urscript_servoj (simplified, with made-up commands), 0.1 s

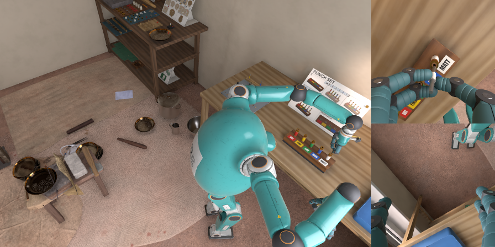R joints 121 120 -97 131 -71 93 125, 277 -403 239, 0 0 -100, 0 100 0, 126, tips 0 -75 146, 12 74 147, -12 74 147. L joints 103 23 -73 60 -91 93 -57, 556 -6 157, 4 5 -100, -42 -91 -6, 0, tips 0 9 130, 12 -9 132, -12 -1 128. Torso joints 471. Base. Camera -325 -768 1306, 5 66 -75, 100 -8 0
right: servoj([2.1078, 2.1000, -1.6917, 2.2949, -1.2333, 1.6219, 2.1730])
right: rq_move(0)
right: set_thumb([0.000, -0.075, 0.146])
right: set_index([0.012, 0.074, 0.147])
right: set_middle([-0.012, 0.074, 0.147])
left: servoj([1.7940, 0.4085, -1.2763, 1.0466, -1.5929, 1.6186, -0.9979])
left: rq_move(255)
left: set_thumb([0.000, 0.009, 0.130])
left: set_index([0.012, -0.009, 0.132])
left: set_middle([-0.012, -0.001, 0.128])
set_torso([0.471])
set_base([0.000, 0.000, 0.0000])

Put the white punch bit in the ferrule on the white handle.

left: servoj([1.7919, 0.4095, -1.2763, 1.0489, -1.5937, 1.6163, -0.9970])
left: set_thumb([0.000, 0.002, 0.126])
left: set_index([0.012, 0.002, 0.124])
left: set_middle([-0.012, 0.000, 0.127])
